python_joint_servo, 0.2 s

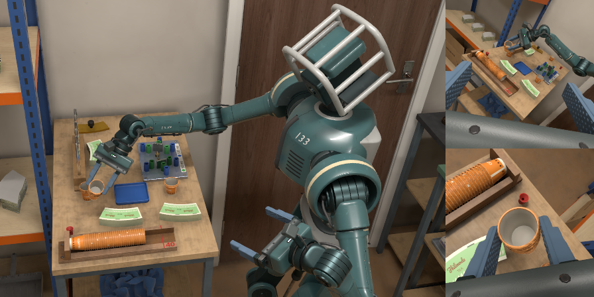R joints 54 23 -41 72 -126 65 -45, 666 -128 141, 52 41 -75, 84 -39 37, 46. L joints -8 44 65 128 -57 88 -13, 297 339 395, 60 -78 -20, -75 -63 20, 110. Torso joints 453. Base. Camera 554 1231 1287, -15 -79 -59, -99 14 7
right.servo_j([0.939, 0.403, -0.713, 1.260, -2.191, 1.133, -0.784])
right.gripper.move(0.046)
left.servo_j([-0.143, 0.766, 1.128, 2.240, -0.989, 1.534, -0.225])
left.gripper.move(0.110)
torso.move(0.453)
base.move(0.000, 0.000, 0.000)

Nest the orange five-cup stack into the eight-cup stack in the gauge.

right.servo_j([0.954, 0.428, -0.767, 1.349, -2.205, 1.204, -0.834])
right.gripper.move(0.044)
